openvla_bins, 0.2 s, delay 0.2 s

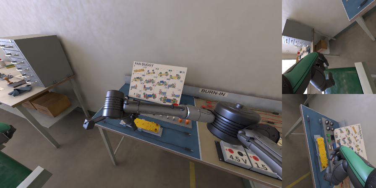R -26 133 454, 42 75 52, -24 -46 86, 12, tips 17 28 106, 18 66 108, 6 44 74, -10 40 66, -21 39 59. L -520 197 371, -38 84 38, 17 46 -87, 12, tips 17 -28 107, 18 -66 108, 6 -43 74, -10 -40 66, -21 -39 60. Base. Head 0 31. Camera 543, 0 -81 -59

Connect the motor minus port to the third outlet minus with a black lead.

145 134 129 128 137 134 33 128 128 128 128 128 128 128 128 128 128 128 128 128 128 128 145 123 144 128 137 134 32 128 128 128 128 128 128 128 128 128 128 128 128 128 128 128 128 128 128 128 128
